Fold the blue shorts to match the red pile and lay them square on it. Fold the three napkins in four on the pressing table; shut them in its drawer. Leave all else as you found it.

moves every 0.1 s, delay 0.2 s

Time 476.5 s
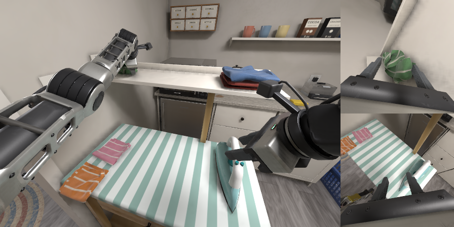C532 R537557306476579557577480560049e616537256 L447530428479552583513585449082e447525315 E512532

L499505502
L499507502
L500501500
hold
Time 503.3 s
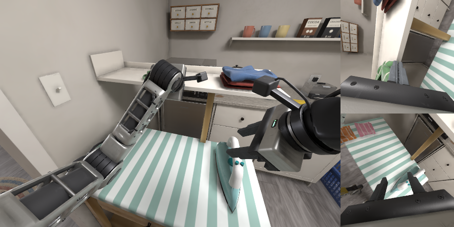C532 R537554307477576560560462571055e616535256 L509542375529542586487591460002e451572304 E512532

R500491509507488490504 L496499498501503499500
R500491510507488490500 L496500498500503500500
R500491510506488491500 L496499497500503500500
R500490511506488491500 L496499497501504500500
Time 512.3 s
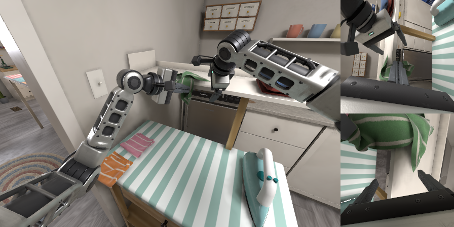C532 R539545378504574567505433574108e579527287 L514541364581530551475595484002e436578301 E512532

R498500505
R499501505
R499501505499501500500
R499501505
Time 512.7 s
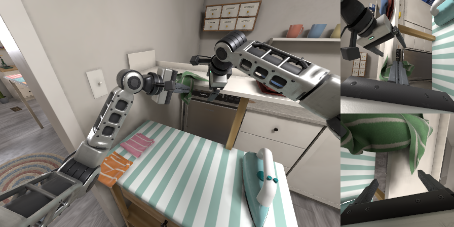C532 R539545381505574567505433574108e576526288 L514541364581530551475595484002e436578300 E512532

R499501505
R500502504
R500504503
R500505503
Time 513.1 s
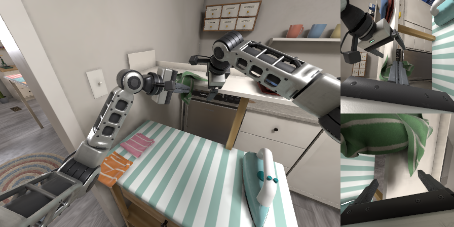C532 R538546383505575566506434575108e573526289 L514541364581530551475595484002e436578301 E512532

R500505503
R500506502
R500506501
R500505501
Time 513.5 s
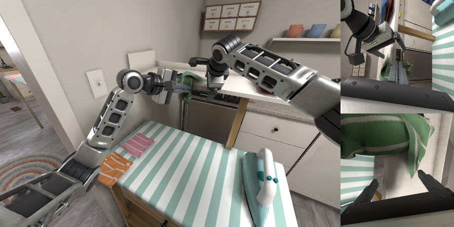C532 R538547385505575566506434575108e572527290 L514541364581530551475595484002e436578301 E512532

R500503500
R500501500
hold
hold
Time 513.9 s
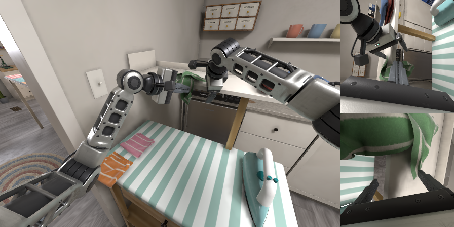C532 R538550385505575566506434575108e572528290 L514541364581530551475595484002e436578300 E512532

hold
R500501500
R500502500
R500503500
R500503500
R500503500
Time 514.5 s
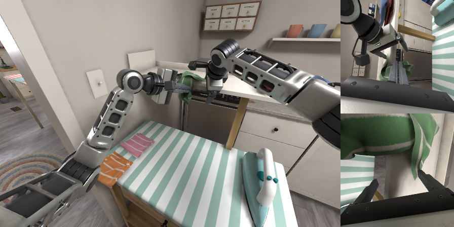C532 R538550385505575566506434575108e572528290 L514541364581530551475595484002e436578300 E512532

R500503500
R501504500
R501506500499500501500
R500507500
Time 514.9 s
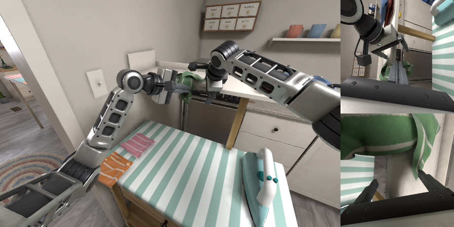C531 R538551385505575566506433574108e573529290 L514541364581530551475595484002e436578301 E512532

R500501501500500500500
R501500500499500500500
hold
hold
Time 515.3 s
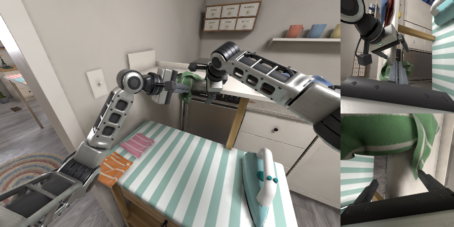C531 R538551385505574567506432574108e573529290 L514541364581530551475595484002e436578300 E512532

hold
R499501500
R499501500499500500500
R500502499498501500500
R500503499
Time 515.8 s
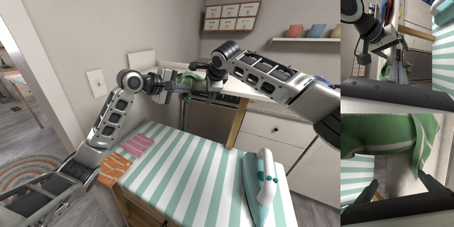C532 R538551385505574567506433574108e573529290 L514541364581530551475595484002e436578301 E512532

R500503500498500499500
R500503500
R500503498500502500500
R499503495502504500493
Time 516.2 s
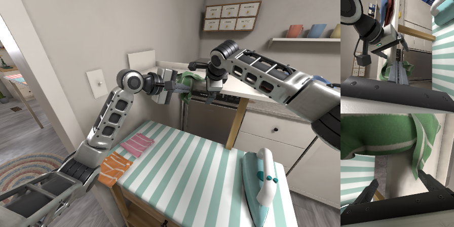C531 R538551385506575565506434575108e572529290 L514541364581530551475595484002e436578301 E512532

R500503494504504500500
R500503493504504500491
R501504493503505499500
R500504494503505499495
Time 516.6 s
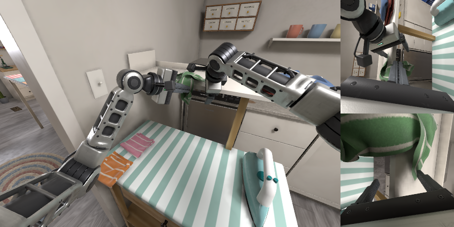C531 R538551383509571569510430571098e574530289 L514541364581530551475595484002e436578301 E512532

R500503494503505499500
R501504494503505499495
R502503494503505499500
R501504494503505500496
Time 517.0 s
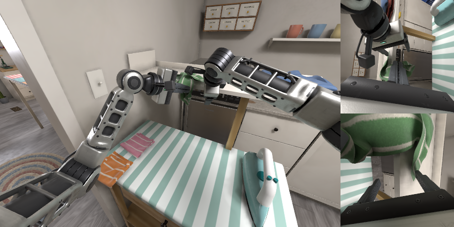C531 R537550380515566573513425565090e577531288 L514541364581530551475595484002e436578301 E512532

R501503494503505500500
R501504493502505499495
R501503494502504499500
R501504494502504499496
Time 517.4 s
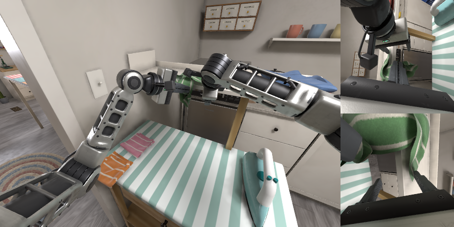C531 R538550378521561576517421559083e578532288 L514541364581530551475595484002e436578301 E512532

R502503494503505499500
R502504494502505499496
R501503495502504499500
R501503495502504499496
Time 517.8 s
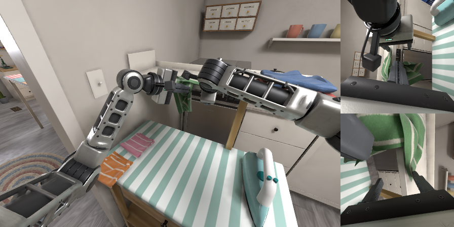C531 R538550375527556578519417553077e579532288 L514541364581530551475595484002e436578301 E512532

R501503495502504499500
R501504495502503499497
R501503495502503499500
R502503495501503499497
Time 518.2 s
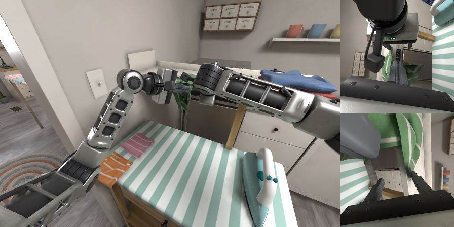C531 R538550373533551579520414547071e578533288 L514541364581530551475595484002e436578301 E512532

R501503495501503499500
R501503496501503499497
R501503496501503499500
R501503496501503499497
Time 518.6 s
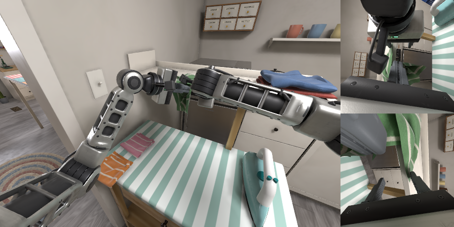C531 R538549371537548580520412543067e578533288 L514541364581530551475595484002e436578301 E512532

R501503496501503500500
R501503496501502500500
hold
R501503499499501500500
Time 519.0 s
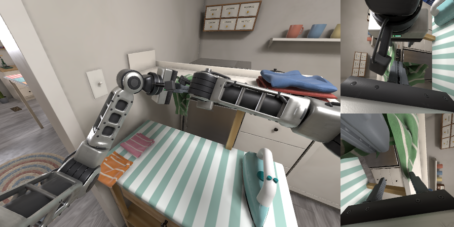C531 R539549369541544580521410539065e578533288 L514541364581530551475595484002e436578301 E512532

hold
hold
hold
hold
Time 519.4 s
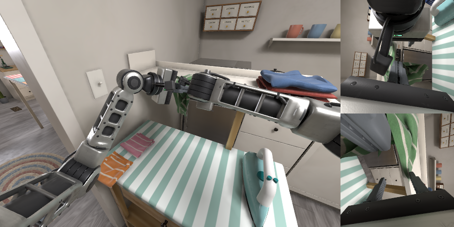C531 R539549369542544580521410539065e578533288 L514541364581530551475595484002e436578301 E512532

hold
hold
hold
hold
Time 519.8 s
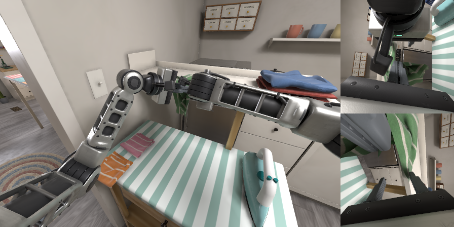C531 R539549369542544580521410539065e578533288 L514541364581530551475595484002e436578301 E512532

R501502501499500500493
R502501501499500500486
R501502501
R501504501498500500492
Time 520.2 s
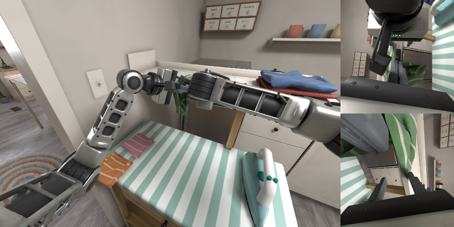C531 R539548369542543580520410538052e578533288 L514541364581530551475595484002e436578301 E512532

R501503502
R501504502498500500492
R501503502
R502502503499500501493
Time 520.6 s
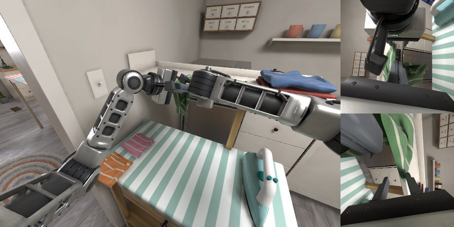C531 R539546369542543580520410538038e578532289 L514541364581530551475595484002e436578301 E512532

R503499503
R503498504499500500494
R503498504
R503498504500500500495
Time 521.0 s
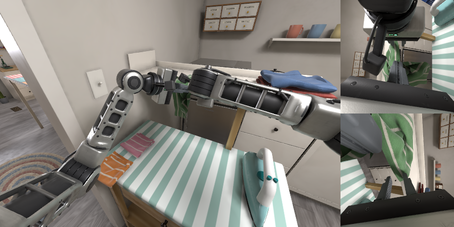C531 R539546369542544580520410539024e578532288 L514541364581530551475595484002e436578301 E512532

R503497504
R503498503500500501494e502495499
R503498503
R502498502500501500487
